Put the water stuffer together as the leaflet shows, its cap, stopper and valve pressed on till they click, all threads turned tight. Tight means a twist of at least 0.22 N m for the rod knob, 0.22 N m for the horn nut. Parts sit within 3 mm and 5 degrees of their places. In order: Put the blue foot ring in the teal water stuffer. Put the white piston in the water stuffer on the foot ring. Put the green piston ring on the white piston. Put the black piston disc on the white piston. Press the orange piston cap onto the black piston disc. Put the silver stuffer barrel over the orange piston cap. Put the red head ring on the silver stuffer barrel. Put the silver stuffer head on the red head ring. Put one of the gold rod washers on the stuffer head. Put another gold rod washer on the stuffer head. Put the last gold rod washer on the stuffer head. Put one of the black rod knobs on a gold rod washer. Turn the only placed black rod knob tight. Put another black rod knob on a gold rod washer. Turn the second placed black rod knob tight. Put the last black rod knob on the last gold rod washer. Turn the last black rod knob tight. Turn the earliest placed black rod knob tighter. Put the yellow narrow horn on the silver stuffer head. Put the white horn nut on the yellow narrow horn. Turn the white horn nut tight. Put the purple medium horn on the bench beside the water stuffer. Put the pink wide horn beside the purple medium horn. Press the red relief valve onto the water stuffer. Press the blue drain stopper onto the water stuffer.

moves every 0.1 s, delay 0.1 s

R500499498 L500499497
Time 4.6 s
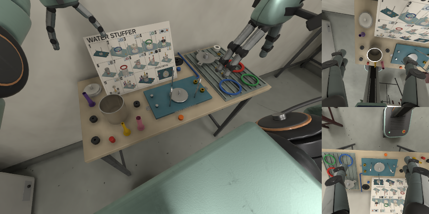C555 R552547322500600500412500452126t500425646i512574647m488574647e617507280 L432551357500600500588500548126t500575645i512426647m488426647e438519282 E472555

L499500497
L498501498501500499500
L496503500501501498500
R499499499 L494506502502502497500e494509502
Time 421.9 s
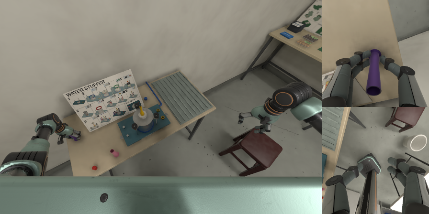C557 R602637314500600500587500451056t500463645i512536646m488536646e631580240 L357704322500600500400500490017t500517646i512483647m488484647e394607264 E500557

Lt500496498i500504498m500503498
Lt500489496i500508497m500506497
L500500499t500486494i500510496m500507496
hold
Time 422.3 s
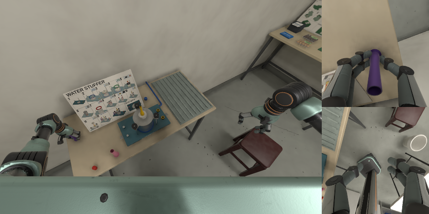C557 R602637314500600500587500451056t500463645i512536646m488536646e631580240 L357704322500600500400500490014t500516646i512484647m488486647e394607264 E500557

Li500510496m500508497
Li500511496
L501497499m500509497
L506486500500498500500t500488495
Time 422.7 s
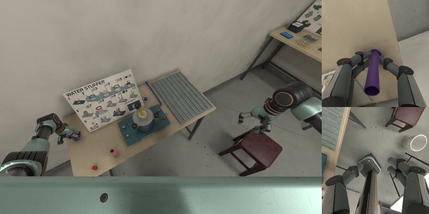C557 R602637314500600500587500451056t500463645i512536646m488536646e631580240 L357704322500600500400500490012t500515645i512484647m488486646e394607264 E500557

L513476500500496500500i500512496
L529480500500492500500t500486495m500510497
L544487501500487500500t500485493i500514495m500511496
L552492502500484500500t500484493
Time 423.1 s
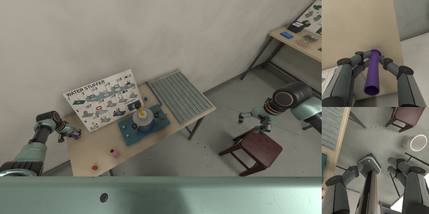C557 R602637314500600500587500451056t500463645i512536646m488536646e631580240 L363697323500600500401500484012t500515645i512484647m488487646e393609255 E500557

L551493503500484500500
L552494503500484500500
L551494503500484499500
L549494503500484499500
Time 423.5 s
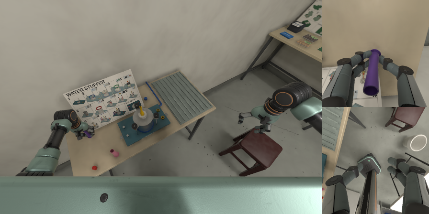C557 R602637314500600500587500451056t500463645i512536646m488536646e631580240 L386694325499600500408499461012t500514645i512484647m488487646e400615249 E500557

L551493503500484499500
L551493503500485500500
L550494503500485500500
L550494503500484500500
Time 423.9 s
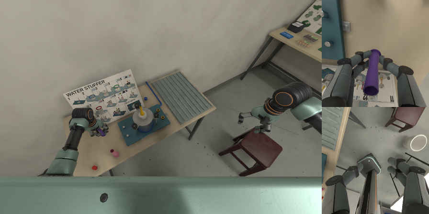C557 R602637314500600500587500451056t500463645i512536646m488536646e631580240 L408692326500600500420500441012t500514645i512484647m488487646e413621248 E500557

L548493503500485500500
L545494502500486499500
L538495502500488499500
L528498502500491500500
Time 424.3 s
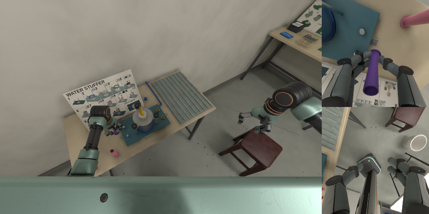C557 R602637314500600500587500451056t500463645i512536646m488536646e631580240 L429689328500600500435500424012t500514645i512484647m488487646e430625248 E500557

L521500501500494500500
L510505500500497500500
L503509499
L499509499
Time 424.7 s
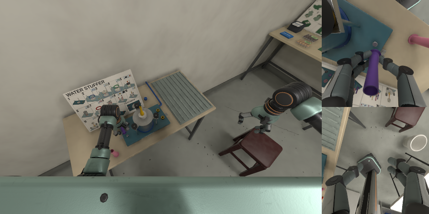C557 R602637314500600500587500451056t500463645i512536646m488536646e631580240 L438690329500600499443499418012t500514645i512484647m488487646e438625249 E500557

L499506499
L499503499
hold
L499501499
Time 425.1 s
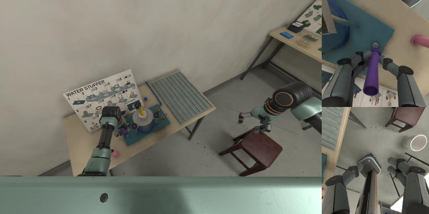C557 R602637314500600500587500451056t500463645i512536646m488536646e631580240 L438693329500600500443500418012t500514645i512484647m488487646e439625250 E500557

hold
hold
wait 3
L499499498
hold
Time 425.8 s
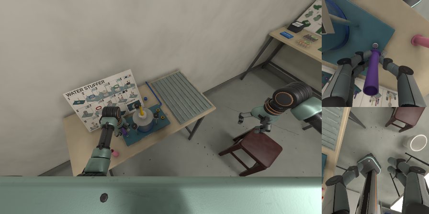C557 R602637314500600500587500451056t500463645i512536646m488536646e631580240 L438693329500600500443500418012t500514645i512484647m488487646e438625250 E500557

hold
hold
L500500498
L502500497
L503501496501500499500
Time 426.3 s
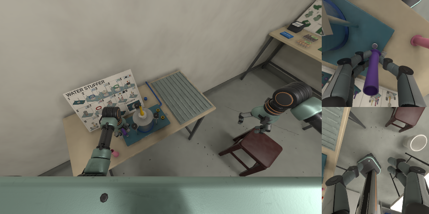C557 R602637314500600500587500451056t500463645i512536646m488536646e631580240 L438693328500600499443500418012t500514645i512484647m488487646e439625249 E500557

L504501496
L504501496501500499500
L503501496i500515494
L503501495501500499500
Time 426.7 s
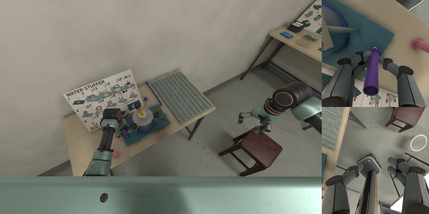C557 R602637314500600500587500451056t500463645i512536646m488536646e631580240 L440694327501600501443501418012t500514645i512484647m488487646e440626248 E500557

L503501496
L503501496
L502503497500500499500
L501504498
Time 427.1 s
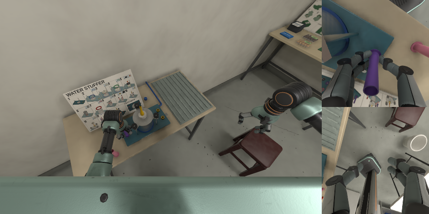C557 R602637314500600500587500451056t500463645i512536646m488536646e631580240 L442695325502600501443502418012t500514645i512484647m488487646e441626246 E500557

L500505499
L499505499
L499505499
L499505499
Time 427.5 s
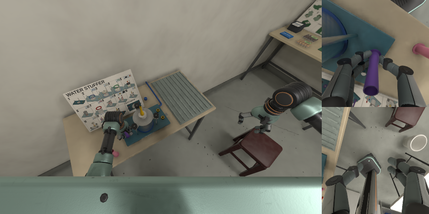C557 R602637314500600500587500451056t500463645i512536646m488536646e631580240 L442697325503600501443503418012t500514645i512484647m488487646e441626246 E500557

L499505499
L499505499
L499504499
L499503499
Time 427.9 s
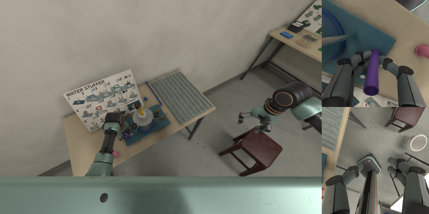C557 R602637314500600500587500451056t500463645i512536646m488536646e631580240 L442700325503600501443503418012t500514645i512484647m488487646e441626246 E500557

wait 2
Lt500487494i500513495m500510496
Lt500495498i500505498m500504499
L499499499t500501500i500499500m500499500
L499496499t500502500i500498500m500498500
L499484499t500503500i500497500m500497500
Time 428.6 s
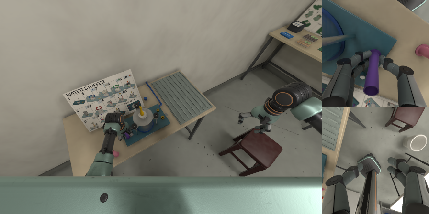C557 R602637314500600500587500451056t500463645i512536646m488536646e631580240 L442700325503600501443503418014t500516645i512483647m488486647e441626246 E500557

L499470499500500501500t500503500i500497500m500496500
L500458499t500506500i500494500m500492500
L499452497499500501500i500496500m500494500
L495453490t500504500
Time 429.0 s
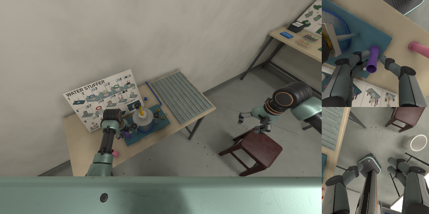C557 R602637314500600500587500451056t500463645i512536646m488536646e631580240 L442689325502600502443502418023t500520646i512479647m488481647e441626245 E500557

L490459481499500501500
L483470469
L478483459
L476493455499500500500
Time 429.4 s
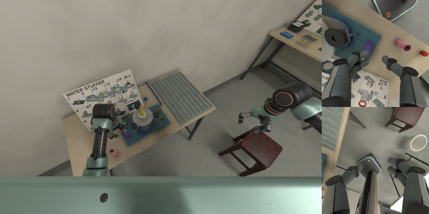C557 R602637314500600500587500451056t500463645i512536646m488536646e630580240 L438671317500600501443501418030t500524646i512477647m488477647e438626238 E500557

L477499457
L481508464
L486517474
L493521487
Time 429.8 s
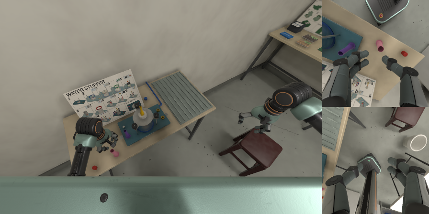C557 R602637315500600500587500451056t500463645i512536646m488536646e631580240 L430671300500600500443500418030t500524646i512477647m488477647e423623222 E500557

L498520496
L500515499
L500507500
hold
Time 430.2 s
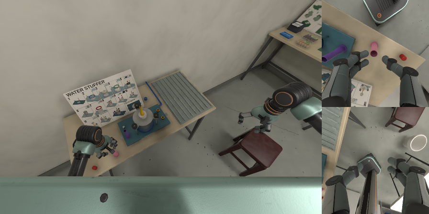C557 R602637315500600500587500451056t500463645i512536646m488536646e631581240 L428679296500600500443500418030t500524646i512477647m488477647e421622217 E500557

hold
hold
hold
L499511499
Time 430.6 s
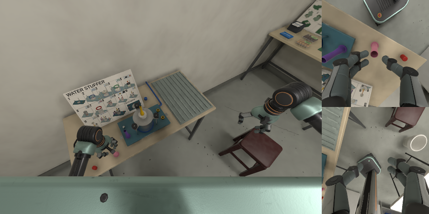C557 R602637315500600500587500451056t500463645i512536646m488536646e631581240 L428680297500600500443500418030t500524646i512477647m488477647e422622217 E500557

L499522500
L499527500
L499528500
L499528499
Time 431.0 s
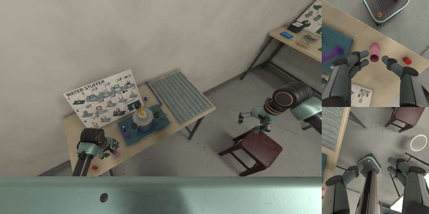C557 R602637315500600500587500451056t500463645i512536646m488536646e631581240 L428689297500600499443500418030t500524646i512477647m488477647e424623218 E500557

L499527499
L499525499
L500521499
L500514499
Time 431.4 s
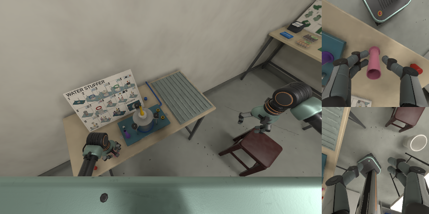C557 R602637315500600500587500451056t500463645i512536646m488536646e631581240 L427700297500600499443500418030t500524646i512477647m488477647e426624220 E500557

L500508499
hold
hold
hold
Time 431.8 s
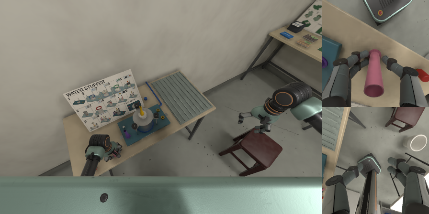C557 R602637314500600500587500451056t500463645i512536646m488536646e631581240 L428704297500600500443500418030t500524646i512477647m488477647e428624220 E500557

Lt500495500i500506500m500505500
hold
Lt500495500i500506500m500505500
Lt500495500i500506500m500505500
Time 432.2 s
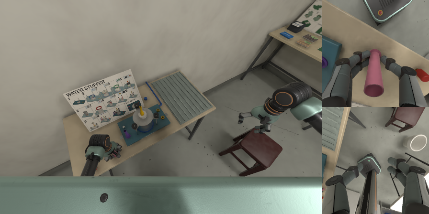C557 R602637315500600500587500451056t500463645i512536646m488536646e631581240 L428704297500600500443500418021t500520646i512482647m488481647e428624220 E500557

Lt500495500i500506500m500505500
Lt500499500i500501500m500505500
Lt500501500i500500499m500506500
Lt500493497i500507497m500504498
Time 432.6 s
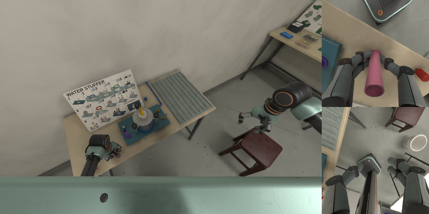C557 R602637315500600500587500451056t500463645i512536646m488536646e631581240 L428704297500600500443500418016t500518646i512484648m488485647e427624220 E500557

L499500499t500486495i500511496m500507497
Lt500488496i500508498m500504498
Lt500488495i500509497m500507497
Lt500488495i500510497m500508497
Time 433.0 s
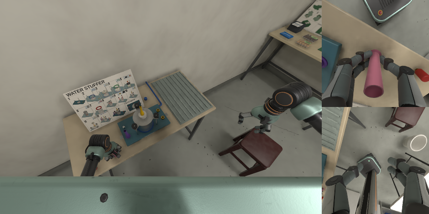C557 R602637315500600500587500451056t500463645i512536646m488536646e631581240 L428704297500600500443500418014t500516645i512485647m488486647e427624220 E500557

L497495504
L492487513500501500500
L486483526500503500500
L481485537500504500500
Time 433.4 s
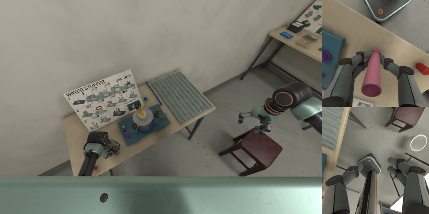C557 R602637315500600500587500451056t500463645i512536646m488536646e630581240 L425701301500600500442500418013t500516645i512485647m488486647e426624223 E500557

L481487545500505500500
L487487548500505500500
L498486548500505500500
L510486546500505500500
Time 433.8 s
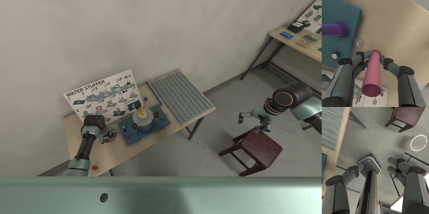C557 R602637314500600500587500451056t500463645i512536646m488536646e631581240 L419695321500600499436499423013t500516645i512485647m488486647e422624240 E500557

L518487543501505500500
L521488538501504500500
L519491530500503500500
L514494523500503500500
